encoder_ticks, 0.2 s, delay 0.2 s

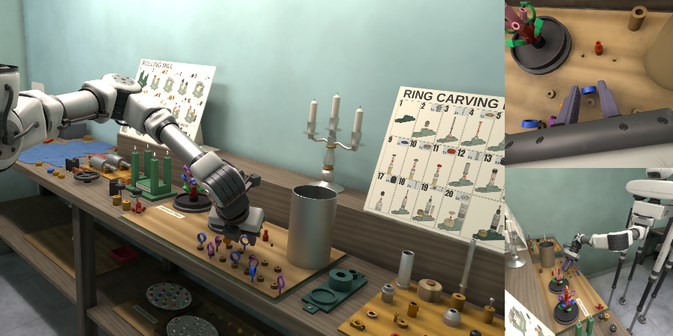R joints -22 97 110 122 130 90 58, 704 -192 40, 62 18 -76, 28 -96 0, 29. Torso joints 679. Camera -34 -705 461, 80 54 -27, 58 -81 7
1797,3150,3300,3432,3532,3068,2703,29,679

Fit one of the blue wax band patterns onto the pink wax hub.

1797,3148,3302,3429,3529,3065,2706,22,679
